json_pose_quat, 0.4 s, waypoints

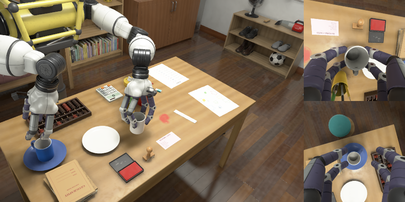R 791 -437 200, -16 -30 -94, -95 30 6, 104, tips 29 -36 235, 29 93 234, -29 81 235, -29 -36 235. L 968 18 123, 24 -22 -94, -3 -97 22, 58, tips 30 45 233, 29 -38 234, -29 -37 234, -29 37 234. Camera 1669 -660 1020, -53 59 -61, 69 72 9
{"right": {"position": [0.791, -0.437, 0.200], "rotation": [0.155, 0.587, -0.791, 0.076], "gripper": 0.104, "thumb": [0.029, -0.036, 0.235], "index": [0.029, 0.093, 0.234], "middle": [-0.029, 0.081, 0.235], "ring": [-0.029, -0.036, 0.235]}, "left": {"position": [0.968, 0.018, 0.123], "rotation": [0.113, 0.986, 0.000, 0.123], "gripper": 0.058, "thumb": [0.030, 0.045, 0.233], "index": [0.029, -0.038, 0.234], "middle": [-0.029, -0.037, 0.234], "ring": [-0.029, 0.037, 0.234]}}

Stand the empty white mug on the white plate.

{"right": {"rotation": [0.154, 0.586, -0.792, 0.076], "thumb": [0.030, -0.036, 0.235], "middle": [-0.029, 0.081, 0.234]}, "left": {"position": [0.909, -0.113, 0.114], "rotation": [0.110, 0.986, 0.001, 0.124], "gripper": 0.043, "thumb": [0.030, 0.023, 0.227], "index": [0.029, -0.002, 0.220], "middle": [-0.029, -0.003, 0.221], "ring": [-0.029, 0.004, 0.221]}}
